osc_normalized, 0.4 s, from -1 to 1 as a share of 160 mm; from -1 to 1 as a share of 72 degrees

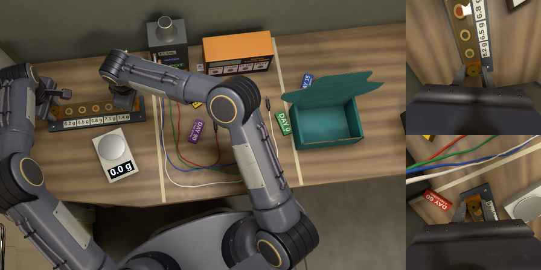R 564 49 886, 0 0 -100, -88 48 0, 35. L 610 276 886, 0 0 -100, -88 48 0, 35. Base. Camera 109 -14 1965, 26 -9 -96, -32 -95 0

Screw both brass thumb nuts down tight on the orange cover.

[0.002, -0.001, 0.000, -0.003, -0.004, 0.003, 0.63, 0.000, -0.003, 0.001, 0.000, 0.001, 0.002, 0.64, 0.000, 0.000, 0.000]
